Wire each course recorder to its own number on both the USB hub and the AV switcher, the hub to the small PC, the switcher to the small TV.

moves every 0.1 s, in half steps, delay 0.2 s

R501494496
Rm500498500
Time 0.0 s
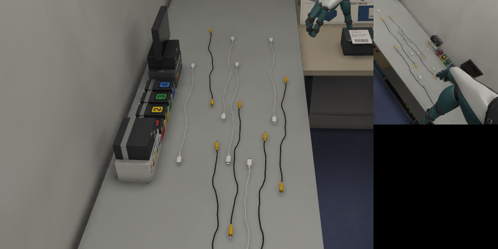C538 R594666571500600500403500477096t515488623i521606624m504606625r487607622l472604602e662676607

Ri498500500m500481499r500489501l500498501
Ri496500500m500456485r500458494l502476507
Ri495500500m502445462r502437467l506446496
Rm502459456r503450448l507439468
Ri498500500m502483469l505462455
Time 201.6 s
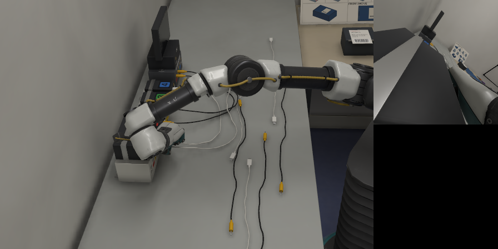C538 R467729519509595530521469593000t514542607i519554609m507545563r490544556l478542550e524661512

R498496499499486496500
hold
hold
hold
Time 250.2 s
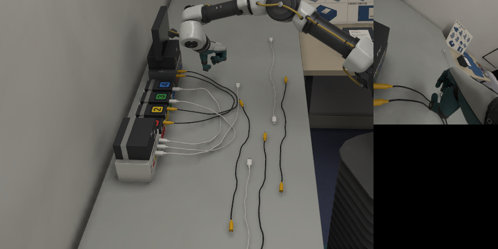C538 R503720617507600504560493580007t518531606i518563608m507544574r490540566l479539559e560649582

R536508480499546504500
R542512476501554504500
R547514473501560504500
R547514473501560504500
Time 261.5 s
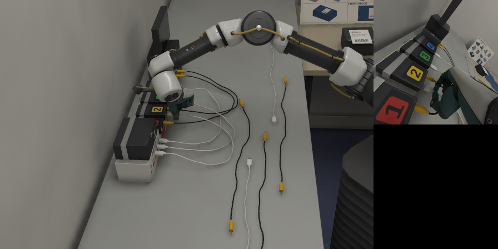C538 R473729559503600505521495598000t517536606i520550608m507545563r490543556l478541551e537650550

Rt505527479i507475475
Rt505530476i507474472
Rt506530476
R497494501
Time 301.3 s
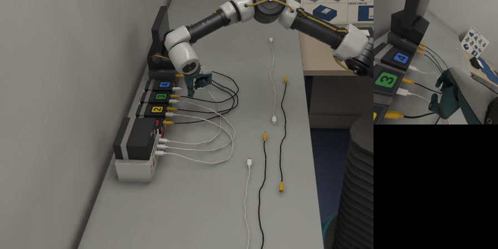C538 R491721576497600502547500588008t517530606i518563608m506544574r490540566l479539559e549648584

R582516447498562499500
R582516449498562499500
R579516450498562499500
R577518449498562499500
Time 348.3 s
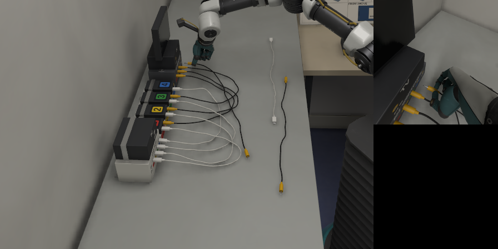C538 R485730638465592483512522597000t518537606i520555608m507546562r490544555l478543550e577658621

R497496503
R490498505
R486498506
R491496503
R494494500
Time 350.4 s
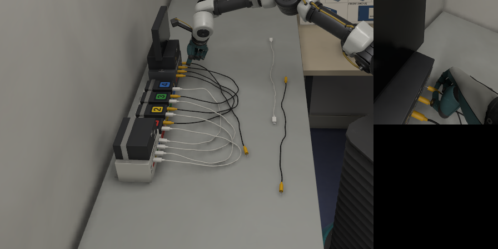C538 R480730640465592483512522597000t517537606i519556608m507545563r490544556l478542551e570658615

R494496498
hold
R494496498
hold
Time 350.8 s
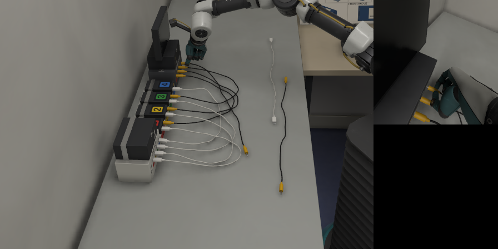C538 R479730640466592483512522597000t517537606i519556608m507545563r490544556l478542551e569658614

hold
R494494498
hold
hold
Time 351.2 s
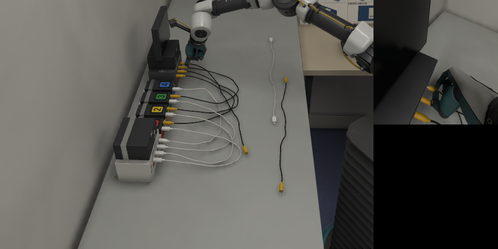C538 R478730640465592483512522597000t517538606i519556608m507545563r490544556l478542551e569658614

R494494498
hold
R494494498499500502500
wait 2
R503496497t505520487i506477481
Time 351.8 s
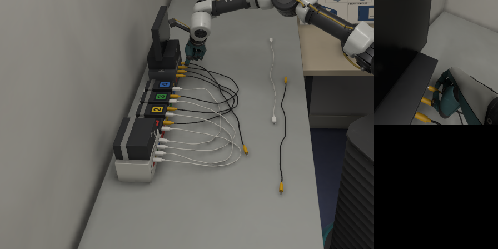C538 R478730640465592483512523597000t516538605i519556608m507545563r490544556l478542551e568658613

R505496497t502507497i502491495
R506496496t500499500i500501500
R506494496t499497500i499503500
R506494496t499496500i499504500
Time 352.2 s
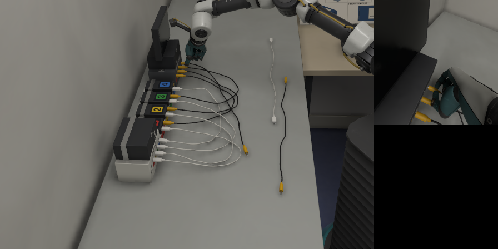C538 R478730640465592483512523597000t517537606i519556608m507545563r490544556l478542551e569658614

R507496498
R509496499t500499500i500502500
R511496499i500502500
R515496500t501500500i500501499m500499505r500499502l500500503
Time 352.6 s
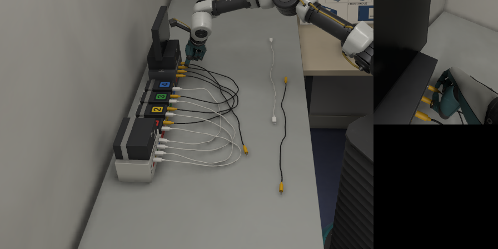C538 R478730639465592483512523597004t516534606i518561609m507545563r490544556l478542551e570658615

R517496499m500499506r500498504l500499504
R517498499t501499501i500499500m500500506r500499505l501498506
R515498499m500500506r500497505l501499503
R513498500m500500505r500498504
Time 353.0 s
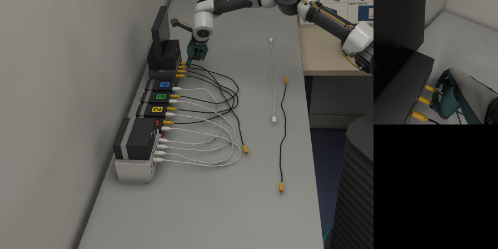C538 R480730640465592483512523597004t517534606i518561608m507544568r490542559l478541554e572658617

Rm500499503r500499504l500500502
Rm500500502r500500502
Rt501505500i501494500r500500503l500499503
hold
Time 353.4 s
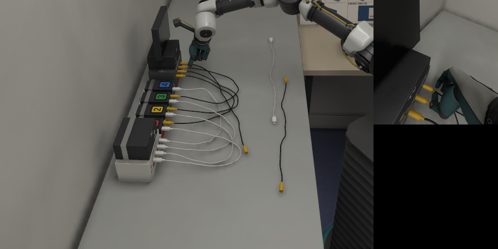C538 R482730640465592483512523597004t517533607i518561608m507543573r490540564l478540558e573658618

Rt500504500i500494500r500500501
Ri501494499
Rt500496500i501495499
Rt500497499i500499499
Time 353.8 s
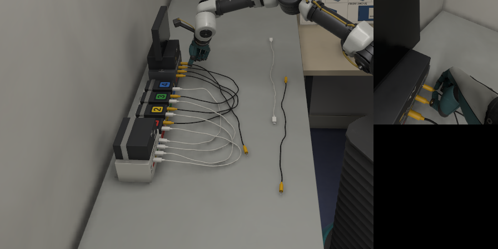C538 R482730640465592483512523597000t518537607i519555608m507544574r490540566l478539560e573658618

Rt500503498i500496498m500500499r500500499l501500499
Rm500500497r500500497l501500498
Ri501496498l501500497
R501494498t501504498m500500497r500500497
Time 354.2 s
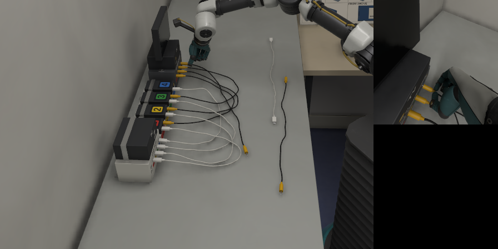C538 R482730640465592483512523597000t517536606i519552608m507544573r490540566l479539559e573658618

R498494499t501505498i501495497m500500497l500500498
Rt501506498i501494497m500500497r500501498l500500498
Rt501506497i501494496m500500497r500501498l500500498
Rt501507497i501493496m500500497r500501498l500501498
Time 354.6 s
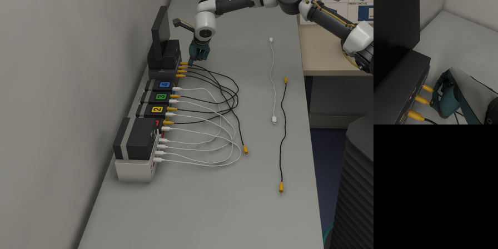C538 R481730640465592483512523597000t517537606i519552608m507544569r490540562l479539556e572658617

Rt501508496r500501498l500501498
Rt502509496i502491495m500501498r500501498
R499496497
R492496498t502510495i502490494m500501498r499501498l500501498
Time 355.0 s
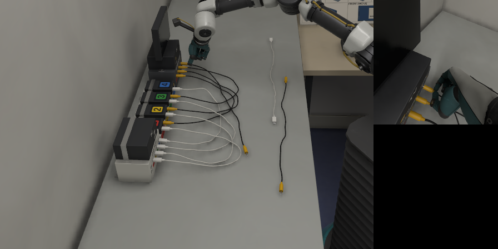C538 R481730640465592483512523597000t517537606i519552608m507544566r490541559l479540554e572658617

R490496499
R490498497
R489498496i502490493m500500499r500501498l500501499
R486498498
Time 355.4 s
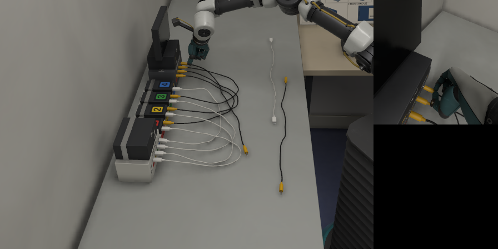C538 R481730640465592483513523597000t517537606i519552609m507545564r490542557l478541552e571658616

hold
hold
R486496498
hold
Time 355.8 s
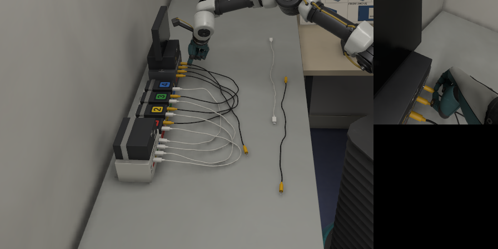C538 R481730640465592483513523597000t517537606i519552608m507545563r490543556l478542551e571658616

R484496497
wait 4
R480496498
hold
hold
R478496497
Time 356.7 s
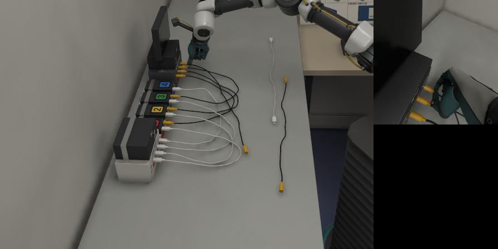C538 R481730640465592483513523597000t516537606i519552608m507545563r490543556l478542551e570658615

hold
hold
hold
hold
hold
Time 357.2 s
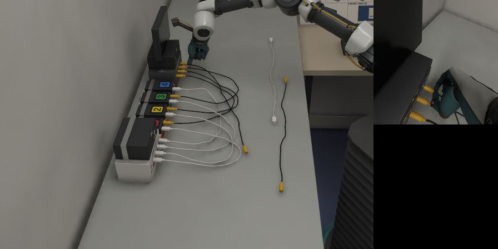C538 R481730640465592483512523597000t516537606i519552608m507545563r490543556l478542551e570658615

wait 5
R480496496
R480494496
hold
R480492496
R482492496
hold
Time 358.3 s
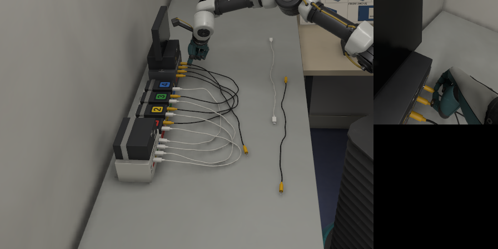C538 R480729640465592483512523597000t517537606i519552608m507545563r490543556l478542551e570658615

R487496494
R485496495
hold
R483496494
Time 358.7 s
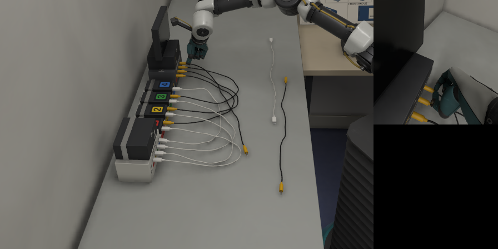C538 R480729640465592483512523597000t517537606i519553608m507545563r490543556l478542551e570658615

hold
R482496496
hold
hold
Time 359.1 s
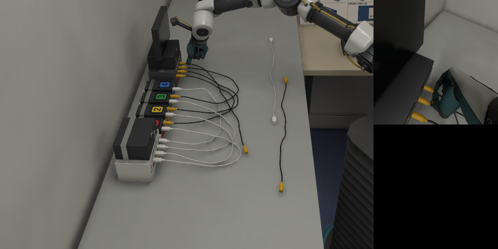C538 R480729640465592483513523597000t517537606i519552608m507545563r490543556l478542551e569658614

R495498496500500500500
R496496494t502507497i502492496
R498496493t500503499i500497499
R501494492t499499500i499501500
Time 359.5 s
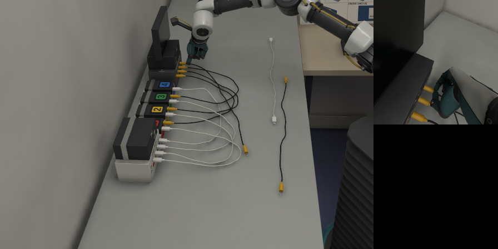C538 R480729640466592483513523597000t517537606i520553608m507545563r490543556l478542551e570658615

R500494494501498503500t499497500i498503500
R504496495t500494500i499505500
R506496496t500496500i498510500m500499505r500498503l501498503
Ri498510500m500498507r500497504l500499503
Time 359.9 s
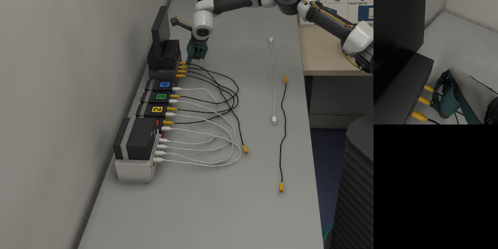C538 R480729640465592483512523597001t517534606i519555608m507545563r490543556l478542551e571657616

R507494498i499505500m499498507r500498506l500499504
R509490499t501500500i500501500m499500506l500499502
R509482497i500498500l501498504
R511474497r500500502
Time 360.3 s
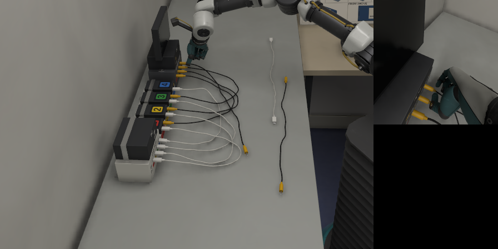C538 R480729639465592483512523597006t517532606i518564608m506543571r490540562l478540555e572657617

R520458496m500500501r500500502l501499504
R531448495m500500501r500500502l500500502
R527458496r500500502
hold
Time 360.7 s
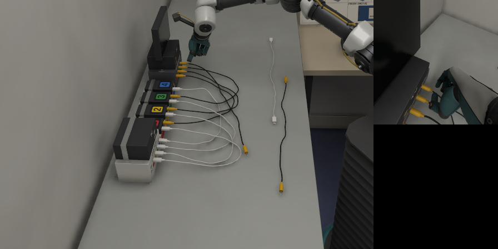C538 R484721639465592483512523597005t518532606i518562608m506543574r490540565l479539559e576655620

hold
hold
hold
R514490482503492499500t500499500i500501500
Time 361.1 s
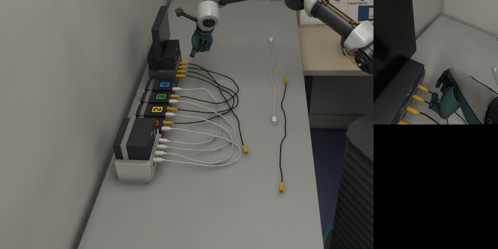C538 R485720639465592483512523597005t518532606i518562608m506543574r490540566l478539559e578655621

R523486461505482497500
R531486436508468496500
R532492420510458495500
R533496410513452494500
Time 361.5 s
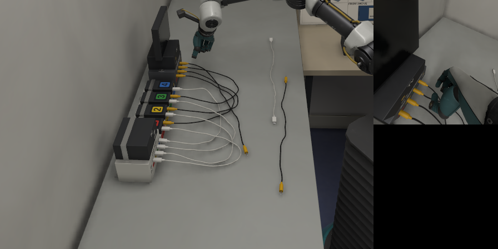C538 R489719630469593481498519598007t518532606i518563608m506543574r490540566l478539559e582655624

R531498411513452494500
R527498423511460497500
R522498440509468499500
R515498467504482499500
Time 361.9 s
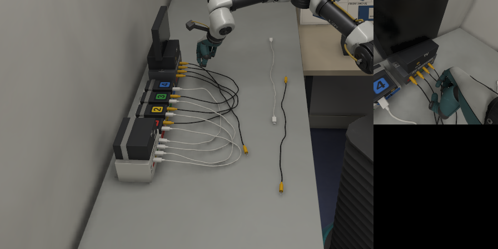C538 R493719615478596482471512595007t518532606i518563608m506543574r490540566l478539559e586657628

R506496487
hold
R503496499
hold
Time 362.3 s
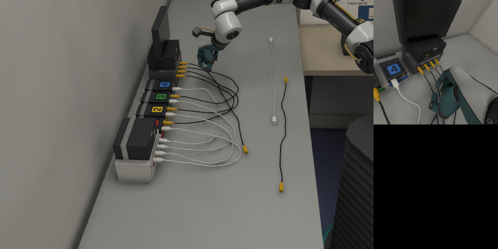C538 R495719611479596482464510593007t518532606i518563608m506543574r490540566l478539559e587658628

B498498505
B491494518
B483487537
B476481553
B472477561
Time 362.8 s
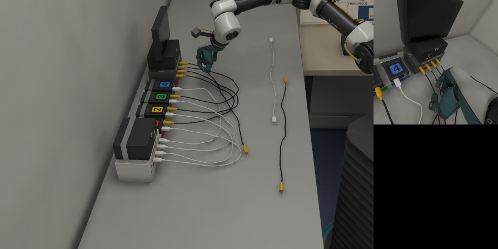C538 R492719606481596481459510591007t518532606i518563608m506543574r490540566l478539559e584658628

B471478561
B475481554
B482486540
B491493521
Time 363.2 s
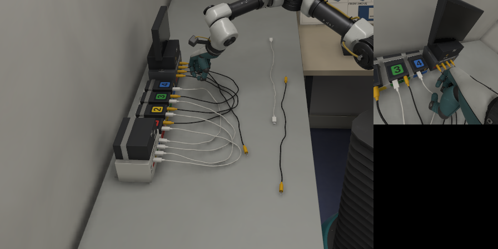C538 R488719593483596478446510584007t518532606i518563608m506543574r490540566l478539559e574658627

B495497513
B489495523
B479490541
B471486556
